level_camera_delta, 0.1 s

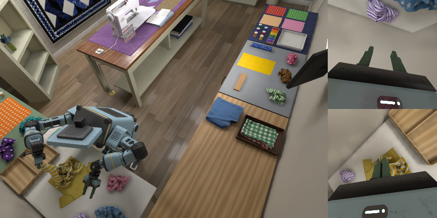R -1037 1305 420, -32 85 -43, -55 20 81, 2. L -623 1323 226, -35 51 -79, 91 -1 -40, 50. Base. Camera 1576, -6 82 56, 100 8 0

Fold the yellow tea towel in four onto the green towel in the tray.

R502494501499499501498
